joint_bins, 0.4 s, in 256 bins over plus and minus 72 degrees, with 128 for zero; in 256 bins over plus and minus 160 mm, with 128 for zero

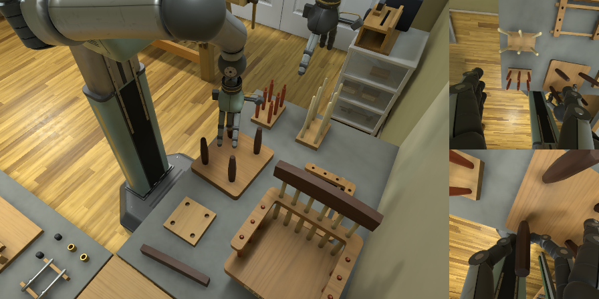R joints 105 -7 -124 112 -51 1 -89, 350 55 101, 0 1 -100, 41 -91 -1, 17, tips 0 -19 144, 23 96 135, 0 15 146, -23 96 135. L joints 130 37 -127 109 -70 26 -114, 512 227 317, 0 0 -100, 0 -100 0, 126, tips 0 76 145, 23 -74 147, 0 -74 147, -23 -74 147. Torso joints 811. Base. Camera 694 -522 823, -33 52 -79, 84 54 0

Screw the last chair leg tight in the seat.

118 133 136 127 115 122 204 5 128 128 128 128 121 132 128 128 128 128 124 131 128 128 128 128 128 128 128 255 128 128 128 128 128 128 128 128 128 128 128 128 129 128 128 128
